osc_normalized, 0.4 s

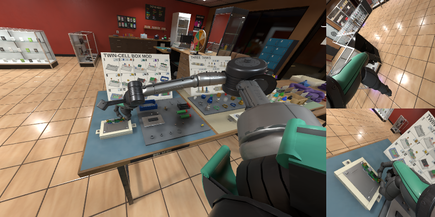R 535 -196 35, 5 1 -100, 100 -4 5, 0, tips 10 38 105, 26 55 108, 7 44 72, -10 41 65, -21 40 58. L 478 359 298, 0 0 -100, -85 -53 0, 96, tips 15 12 123, 21 -106 124, 4 -106 125, -13 -107 122, -28 -104 102. Base. Head -40 30. Camera 131 -59 400, 59 -56 -59, -64 -76 9

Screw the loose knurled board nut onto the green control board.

[0.000, 0.000, 0.000, 0.000, 0.000, 0.000, 1.00, 0.017, 0.006, -0.001, -0.005, -0.008, -0.002, 0.000, 0.000, 0.000, 0.000, 0.000, 0.000, 0.000, 0.000, 0.000, 0.000, 0.000, 0.000, 0.000, 0.000, 0.000, -1.00, 0.000, 0.000, 0.000, 0.000, 0.000, 0.000, 0.000, 0.000, 0.000, 0.000, 0.000, 0.000, 0.000, 0.000, 0.000, 0.000, 0.000, 0.000, 0.000, 0.000]
